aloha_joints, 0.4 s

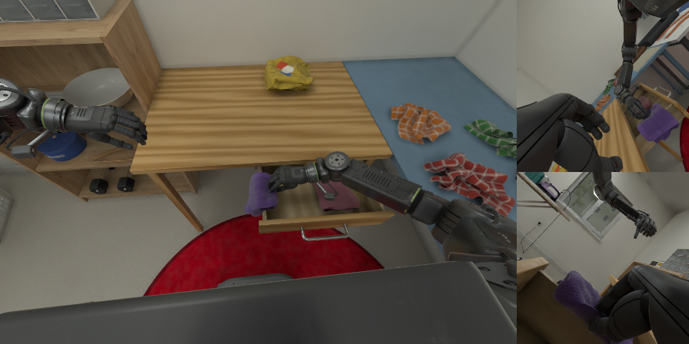R joints 30 49 -59 94 131 -47 -94, 412 -85 763, 1 56 -83, 1 83 56, 2, tips 12 30 105, 16 45 106, 3 44 106, -11 38 102, -23 40 92. L joints 72 75 -74 100 -34 66 95, 451 245 982, 8 -43 -90, 5 90 -43, 31, tips 13 -18 104, 18 -61 105, 3 -61 105, -11 -61 102, -23 -63 91. Torso joints 671. Base. Head -6 57. Camera 122 -6 1332, 54 -5 -84, -10 -100 0
[1.248, 1.309, -1.291, 1.737, -0.600, 1.155, 1.666, 0.38, 0.013, -0.018, 0.104, 0.018, -0.061, 0.105, 0.003, -0.061, 0.105, -0.011, -0.061, 0.102, -0.023, -0.063, 0.091, 0.519, 0.849, -1.035, 1.641, 2.281, -0.816, -1.642, 0.02, 0.012, 0.030, 0.105, 0.016, 0.045, 0.106, 0.003, 0.044, 0.106, -0.011, 0.038, 0.102, -0.023, 0.040, 0.092, 0.671, 0.000, 0.000, 0.000, -0.100, 1.000]

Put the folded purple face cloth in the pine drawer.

[1.248, 1.309, -1.291, 1.737, -0.600, 1.155, 1.666, 0.38, 0.013, -0.018, 0.104, 0.018, -0.061, 0.105, 0.003, -0.061, 0.105, -0.010, -0.061, 0.102, -0.023, -0.063, 0.091, 0.510, 0.861, -1.022, 1.632, 2.292, -0.835, -1.657, 0.00, 0.014, 0.048, 0.098, 0.016, 0.033, 0.101, 0.003, 0.039, 0.104, -0.011, 0.038, 0.102, -0.023, 0.040, 0.092, 0.671, 0.000, 0.000, 0.000, -0.100, 0.998]
